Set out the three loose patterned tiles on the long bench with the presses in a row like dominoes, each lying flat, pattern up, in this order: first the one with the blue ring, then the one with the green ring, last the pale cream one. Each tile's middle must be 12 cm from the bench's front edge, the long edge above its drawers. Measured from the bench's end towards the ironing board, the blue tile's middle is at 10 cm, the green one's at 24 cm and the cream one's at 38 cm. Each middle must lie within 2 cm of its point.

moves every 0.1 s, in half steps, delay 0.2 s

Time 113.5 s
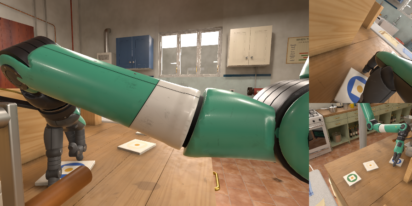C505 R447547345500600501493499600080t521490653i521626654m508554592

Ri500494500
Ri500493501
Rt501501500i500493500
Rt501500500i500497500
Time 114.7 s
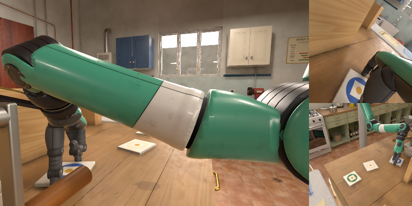C505 R449547345499600502492498600068t522494654i522610655m508554587

R588506503500482500500i501491500m500500496
R600506505500480498500
R603506507500480498500
R603506507500480498500t497509501m500501498
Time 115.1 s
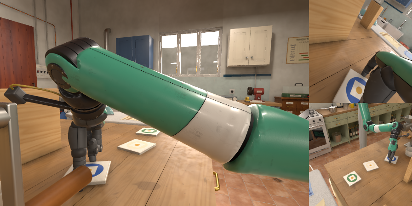C505 R462547345498600502482498598067t523495654i521610655m509554582

R603506509502478498500
R602506515502478498500
R601506523499478496500
R596506536502476498500t498510501i500491500m500501500
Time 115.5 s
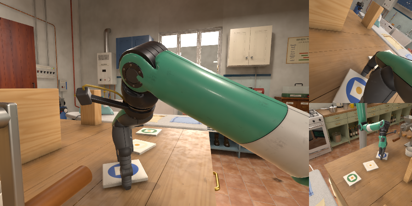C505 R484547346498600501466498594068t522494653i522610655m509555579

R588506552502476498500
R578504564500476498500
R568504576500476498500
R563506582502476498500
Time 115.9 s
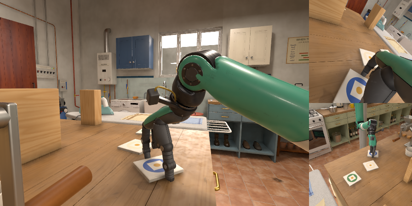C505 R504547354498600501450498587068t522494653i522610655m509556579

R557506585502476498500
R550504591502476498500
R545504594502476498500
R537504597502474498500
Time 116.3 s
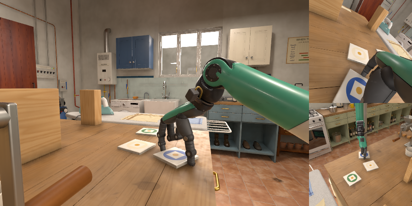C505 R518547371498600501435498576069t522494653i522609655m509556579

R531506598502472498500
R527506599500474498500
R525506599500474500500
R524506601502472500500
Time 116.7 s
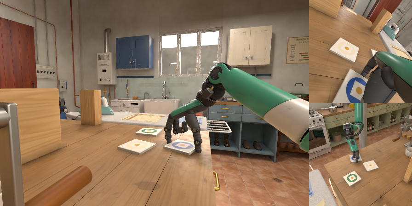C505 R526547392498600501421498561069t522494653i522609655m509556579

R520504602502472498500
R516504595502476498500
R514504583502478500500t499512502
R513504565502484500500
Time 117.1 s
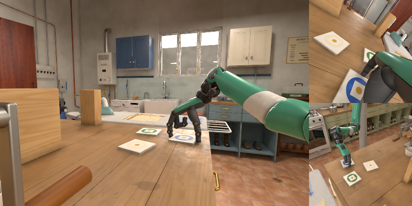C505 R530547411498600500411498545069t522493653i522609655m509556579

R508504545502488498500
R505504528502492500500
R502504514
hold
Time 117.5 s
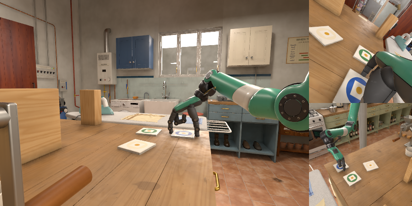C505 R533547428498600500405498530068t522494653i522610654m509556579

hold
R500502502t497508501i500493500
R500500502t499503500i500498500
R500492502t500499500i500501500
R500484500i500501500
R496474501t501498500i500502500
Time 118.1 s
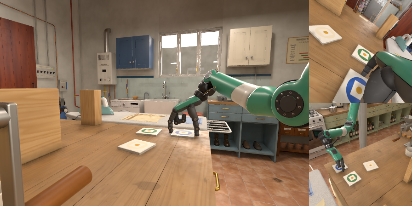C505 R533547429498600500404498529069t522494653i522610654m509556579

R486470502t500495500i500507500m500499503
R466468506t499493499i500511501m500498508
R445470510m500498509
R427478511t499499500i500507499m500499509
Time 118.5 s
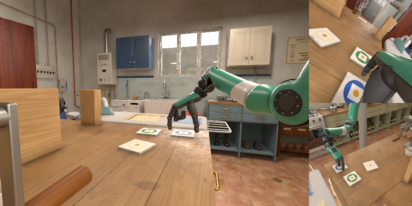C505 R532543430498600501404498529071t523492653i522612654m509556579

R415486513t500502500m499500506
R411496513t500503501
R411502515m500501502
R421512514
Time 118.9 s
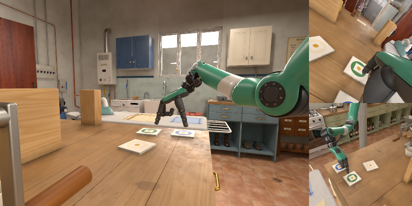C505 R516537432498600500404498529081t522488652i522624655m509554591

R435520511
R450520507
R466514504
R484508503
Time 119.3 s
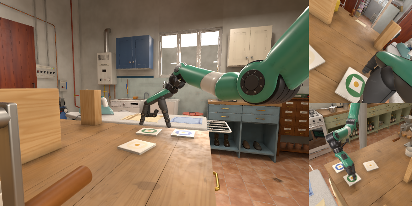C505 R499540435499600500404499529080t522490653i522625654m509555593

hold
R500500500
hold
R500502500
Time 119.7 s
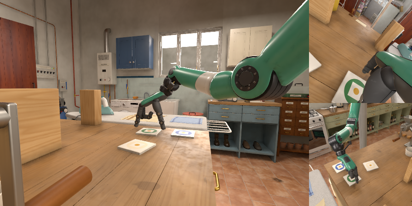C505 R494542436498600500404498529079t522490653i522625654m509555593

R500516500
R500528500
R500526498
R500518498
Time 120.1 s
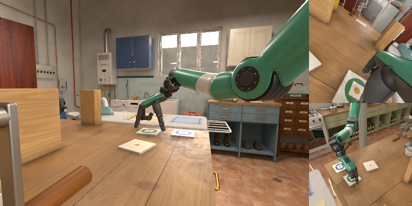C505 R494544436498600500404498529079t522490653i522625654m509555593

R500510500
hold
Rt499501500
hold
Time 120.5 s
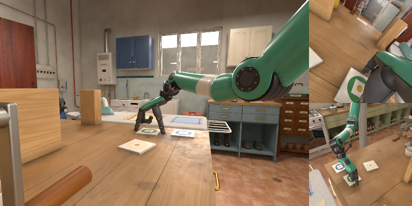C505 R494547436498600500404498529080t522489653i522625654m509555593

Rt499504500i500497500
Rt500507500i500495500
Rt500508501i500496500
Rt500508501i500500499
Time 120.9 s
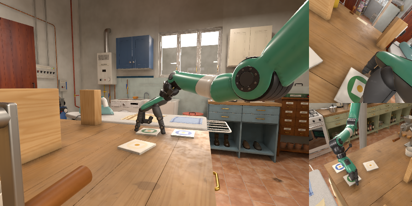C505 R494547436498600500404498529078t522490652i522621655m509555593

Rt500508501i500506499
Ri500507498
Rt500508500
Rt500508501
Rt500508501
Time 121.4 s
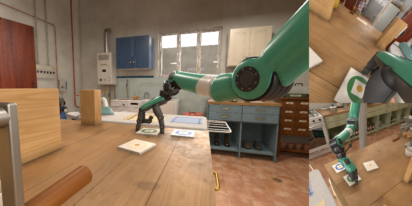C505 R494547436499600500404499529071t522495653i522619656m509555593

Rt500509501
Rt500508501
hold
Rt500505501i500503499
Rt500508501i500499500m500500498
Rt500512501i500496501m500499496
Rt500513501i500497501
R500506498500502502500m500500496
R501506492500506502500m500500496
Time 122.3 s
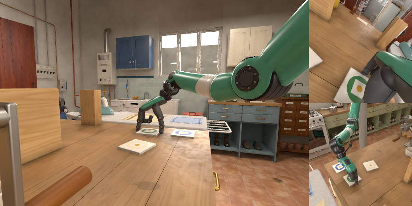C505 R494547436499600500404499529066t521499653i522616657m509554591

R499506484500510502500t501511501i500496501m500500496
R500506474500516502500t504510501i500495501m500500496
R499506462500524502500i500493501m500500496
R502506441500526502500t505508501m500500496
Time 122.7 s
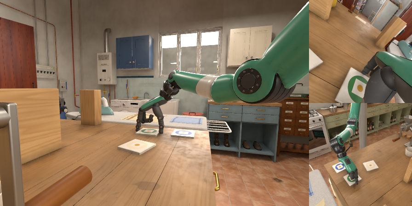C505 R494547434499600500406499533064t518502653i522619656m509554586

R507506424500526502500m500500497
R523506423500518502500i500496501m500501497
R537506431500508500500
R549508445
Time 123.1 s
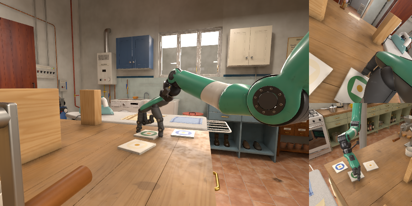C505 R495547423499600501413499550064t521501653i522616656m509554581

R555508456
R560508461t501507500i500493501m500501500
R562508461
R564508460500498502500
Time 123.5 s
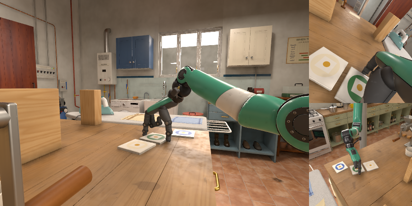C505 R504547411499600501415499553063t522503654i521619656m509555579

R563508463500492502500
R559508465500484502500
R549508467500478500500t499505501i501491502
R530508473500476500500
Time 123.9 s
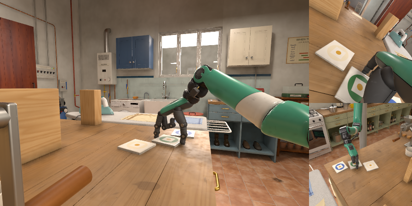C505 R518547403499600501414498551063t523504653i521620655m509556579

R512508478498476502500
R503508483498480502500
R500508488500486502500
hold
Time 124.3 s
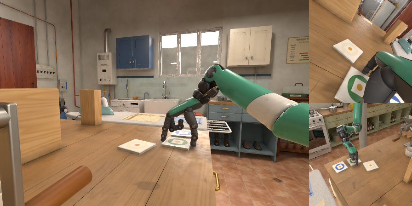C505 R524547397499600501406499535063t522504654i522620656m509556579

hold
hold
R504504497t501503500i500496501
R504502497t500499500i500499500
R502494498i500501500
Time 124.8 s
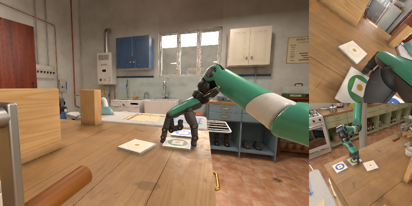C505 R524547396499600501404499529064t521504654i522619656m509556579

R500486500500500502500t500498500i500501500
R496476501t500498500i500502499
R489470498t500491500i500506498m500499504
R468468493500506500500t501490500i500507498m500500507
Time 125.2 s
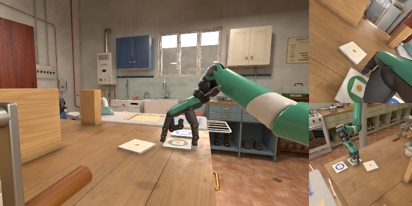C505 R524546395499600500404499529066t520502653i522620656m509556579

R446470491500512500500t501491500m500500507
R425478489500514500500i500504499m500500507
R414488486500516500500m500499506
R410496485500518502500m500499506
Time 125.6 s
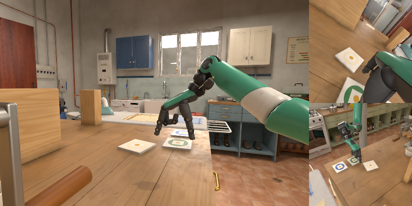C505 R517539394499600501406498534079t521491653i522625654m509556585

R412502485500518502500i499500500
R422512485500516502500
R433520487500514502500
R450520492502510502500
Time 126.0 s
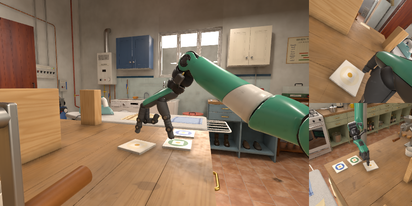C505 R497538391499600500411499546079t521491653i522626654m509554592

R467514496502506502500
R483506497
R496502499
hold
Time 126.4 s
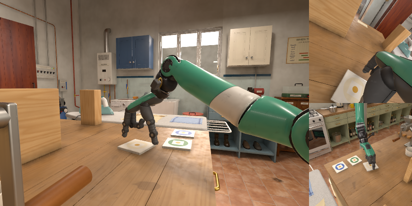C505 R486541389499600501415499553080t521490653i521626654m509554593

hold
R500514500
R500528500
R500528500
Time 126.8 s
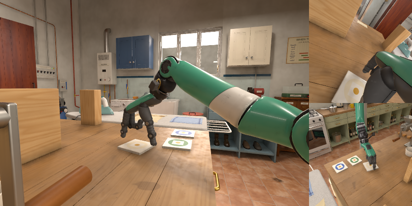C505 R485542389498600501415498553080t521490653i521626654m509554593

R500520500
hold
R502504498
hold
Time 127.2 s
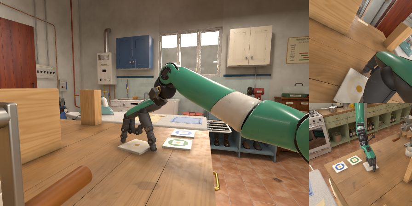C505 R485547389498600501415498553080t521490653i521626654m509554593

hold
Rt500504501i500497501
Rt500507501i500495501
hold
Ri500496500
Rt500506500i500496499
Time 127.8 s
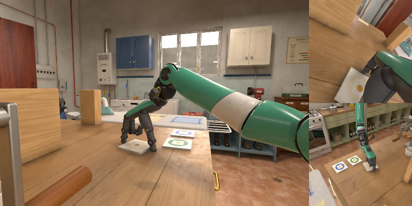C505 R485547389499600501415498553077t521491653i521623655m509554593

hold
Rt500507501i500496500
Rt501508501i500500501
Rt501509501
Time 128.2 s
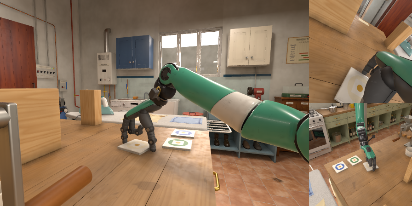C505 R485547389499600501415499553072t521493653i521618654m509554593

Rt501508501i500501500
Rt500508501i500501500
hold
Ri500501500
Ri500501500
hold
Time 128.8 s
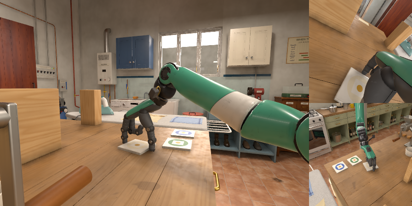C505 R486547389499600500415499553069t521498653i521620655m509554593

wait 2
Rt501504501i501498501
Rt501508501i501494501m500500498
Rt501512501i501491501m500499496
R498506498i500492501
R498506486500498502500t501512501m500500496
R497506470500494502500t501512501i500494501m500500496
R502506453502492502500t504510501i501493501m500500496
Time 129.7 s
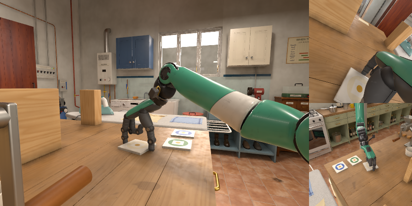C505 R485547389499600500415499553065t521499653i522616655m509554589

R514506441502490502500i501492501m500500496
R537506435500486502500i500491501m500500496
R562506435498484502500
R579506440498482502500m500500496
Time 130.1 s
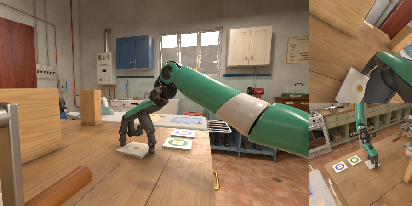C505 R486547380500600501412499548063t519502653i522617655m509554585

R585506449500484502500
R578506458500486502500
R567506466500488502500t499508501m500502499
R551508477498490500500
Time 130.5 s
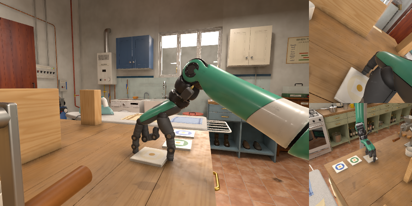C505 R502547367499600501407499537063t522502653i521617655m509554580

R534508484498494500500
R519508491
hold
hold
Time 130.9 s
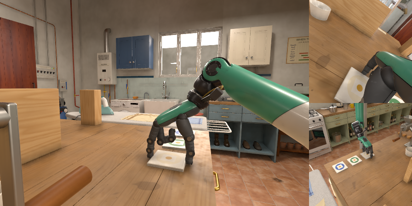C505 R512547362499600500405499530064t521502654i521618655m509556579

R502506500
Rt500505500i500493501
R502504500t500502500i500498500
R502500500t500499500i500501500
R502494500t500499500i500501500
R502484500t500498500i500501500
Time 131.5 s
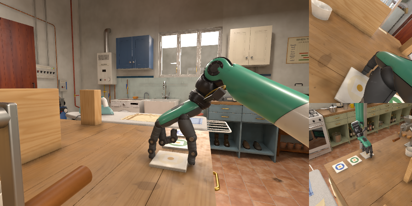C505 R513547362500600500405500530064t521502653i521618655m509556579

R502472500t500497500i500502500
R502460500t500491500i500506499m500499503
R508446497t500491500i500506499m500498508
R517434495t500493500i500503500m500498509
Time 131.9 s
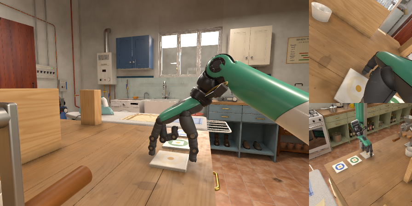C505 R514544361499600500405499530068t521500653i521620655m509556579

R529428491m500499509
R537428490m500501506
R533440490
R525458494m500501502
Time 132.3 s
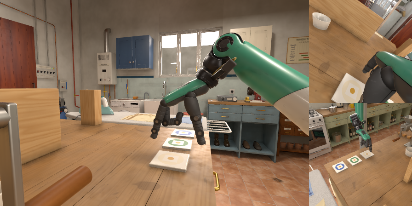C505 R518530360498600501405498530079t521490653i521625654m509554589

R513478496
R504494499
hold
hold
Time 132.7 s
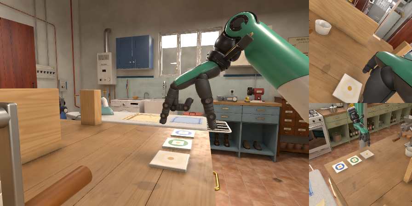C505 R523520358498600500405498530079t521490653i521625654m509555592

hold
hold
hold
hold
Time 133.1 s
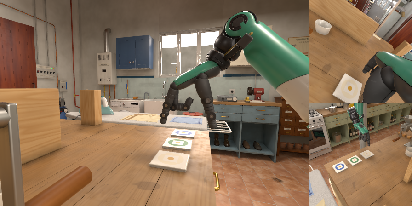C505 R523520358498600500405498530079t521490653i521625654m509555593

hold
hold
hold
hold
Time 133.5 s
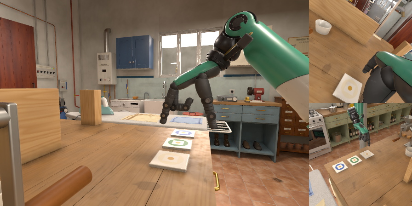C505 R523520358498600500405498530079t521490653i521625654m509555593

done
